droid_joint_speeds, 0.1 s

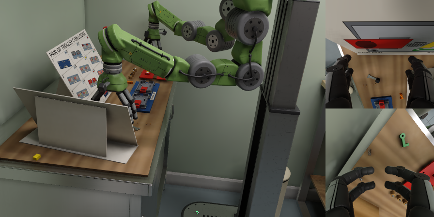R joints 42 24 58 26 133 135 -44, 493 -558 78, 4 2 -100, -67 74 -1, 20, tips 18 -18 131, 18 18 130, -18 18 130, -18 -18 130. L joints 20 -8 90 35 111 159 -99, 493 347 116, 0 0 -100, 98 -17 0, 126, tips 18 74 147, 18 -74 147, -18 -74 147, -18 74 147. Torso joints 731. Base. Camera 236 1383 621, 8 -91 -41, -99 -11 6

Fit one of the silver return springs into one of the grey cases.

[0.20, 0.40, -0.57, -0.04, 0.07, -0.24, 0.54, 0.84, 0.000, 0.000, 0.000, 0.000, 0.000, 0.000, 0.000, 0.000, 0.000, 0.000, 0.000, 0.000, 0.00, 0.00, 0.00, 0.00, 0.00, 0.00, 0.00, 0.00, 0.000, 0.000, 0.000, 0.000, 0.000, 0.000, 0.000, 0.000, 0.000, 0.000, 0.000, 0.000, 0.000, 0.000, 0.000, 0.00]
